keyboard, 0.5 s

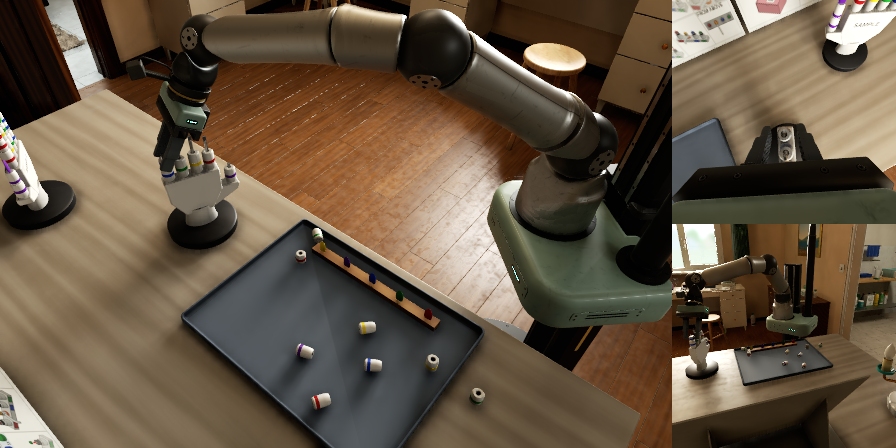R -303 554 715, -44 87 -23, -47 0 89, 36. Base. Camera 743, 0 71 70, 100 -1 0

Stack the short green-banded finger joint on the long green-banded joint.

> d37 r50 s26 q3
